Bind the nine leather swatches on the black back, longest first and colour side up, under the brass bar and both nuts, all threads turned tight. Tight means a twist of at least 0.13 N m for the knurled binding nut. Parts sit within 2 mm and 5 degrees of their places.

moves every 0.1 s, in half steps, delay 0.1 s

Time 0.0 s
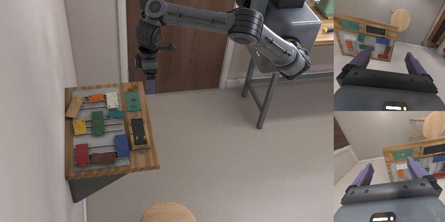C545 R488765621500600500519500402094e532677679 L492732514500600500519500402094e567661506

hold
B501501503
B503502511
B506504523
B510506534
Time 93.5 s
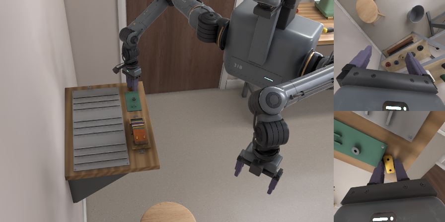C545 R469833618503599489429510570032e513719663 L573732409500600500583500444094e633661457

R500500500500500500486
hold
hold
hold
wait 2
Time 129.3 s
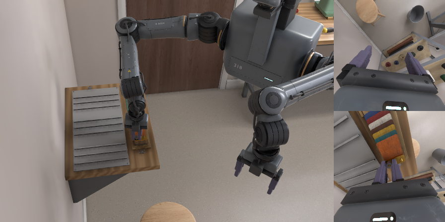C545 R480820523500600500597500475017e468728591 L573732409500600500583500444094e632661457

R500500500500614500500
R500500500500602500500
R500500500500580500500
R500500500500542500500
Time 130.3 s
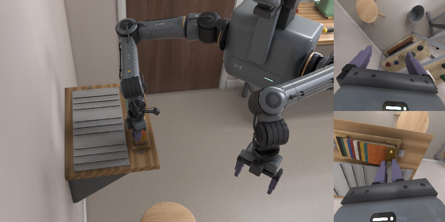C545 R480820523500600500548500413017e468729592 L573732409500600500583500445094e632661457

hold
hold
R500500500500498500500
R500500500500468500500
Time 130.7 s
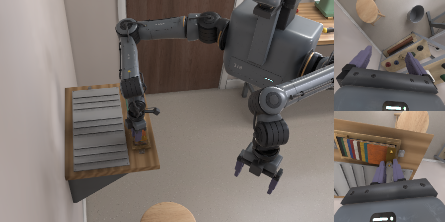C545 R480820523500600500549500413022e468729592 L573732409500600500583500445094e632661457

R500500500500430500500
R500500500500404500500e498488498
R500500500500392500500
R500500502502386500500
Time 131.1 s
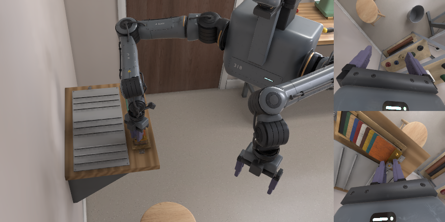C545 R480820523500600500592500461022e468727591 L573732409500600500583500445094e632661458

R500500502502382500500
R500500500500382500500
R500500500500382500500e498486500
R500500500500382500500
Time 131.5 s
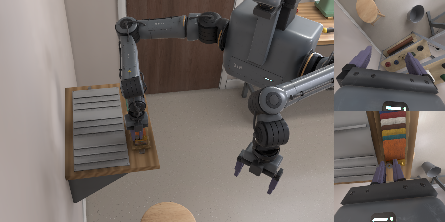C545 R480820524500600500582500557022e468726591 L573732409500600500583500445094e632661458

R500500498500384500500
R500500500500384500500
R500500500500382500500
R500500500500382500500e499492494
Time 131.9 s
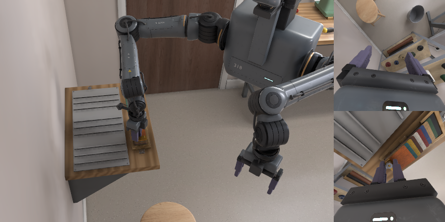C545 R480820524500600500507500600022e468725590 L573732409500600500583500444094e632661457

R500500500500384500500
R500500500500384500500
R500500500500382500500e499492494
R500500500500382500500
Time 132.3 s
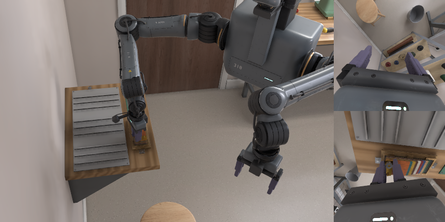C545 R480820524500600500435500576022e467723589 L573732409500600500583500444094e632661457

R500500500500382500500
R500500500500384500500e500492496
R500500500500384500500
R500500500500382500500
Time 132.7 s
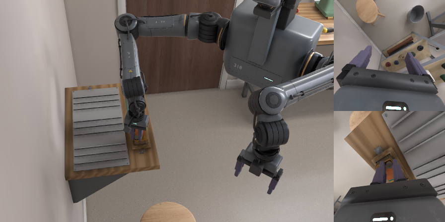C545 R480820523500600500401500486022e467721589 L573732409500600500583500444094e633661457

R500500500500384498500e499490494
R500500500500392498500
R498500500500404500490
R500500502500438500500
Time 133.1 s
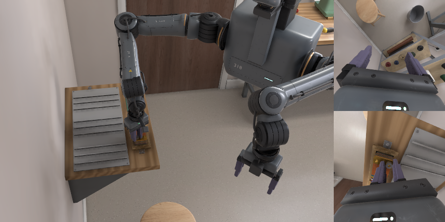C545 R480820524500600500433500426022e467720588 L573732409500600500583500445094e632661457

R500500500500476500500
R500500500
hold
hold
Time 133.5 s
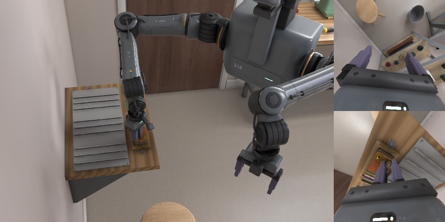C545 R480820523500600500442500419017e467719588 L573732409500600500583500445094e632661457

R500500500500504500500
R500500500500532500493
R500500500500568500500
R500500500500596500500e500502500
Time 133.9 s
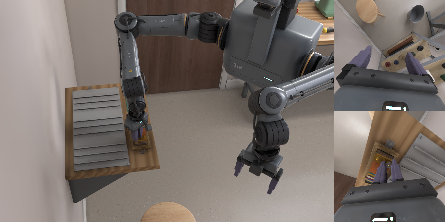C545 R480820524500600500423500436017e467720589 L573732409500600500583500445094e632661457

R500500500500610500500
R500500500500616500500
R500500500500616500500
R500500500500618500500
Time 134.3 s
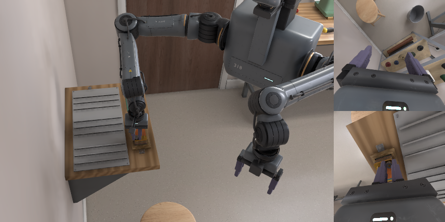C545 R480820524500600500401500517017e467722589 L573732409500600500583500445094e632661458

R500500500500618500500e500504502
R500500500500616500500
R500500500500616500500
R498500500500618500500
